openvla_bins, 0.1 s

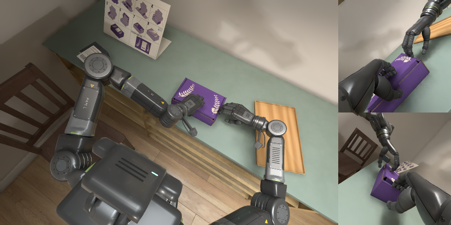R 272 20 806, -48 4 88, -66 -67 -33, 43, tips 15 17 125, 21 76 126, 4 76 125, -12 76 122, -27 78 110. L 131 -16 794, 21 17 96, -71 70 3, 48, tips 15 -15 125, 21 -77 126, 4 -79 126, -13 -79 122, -27 -81 109. Base. Camera 1602, 5 -40 -91

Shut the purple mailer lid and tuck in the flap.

128 128 128 128 128 128 111 128 128 128 128 128 128 128 128 128 128 128 128 128 128 128 127 131 130 128 128 128 123 128 128 128 128 129 127 128 128 128 128 128 128 128 128 128 128 128 128
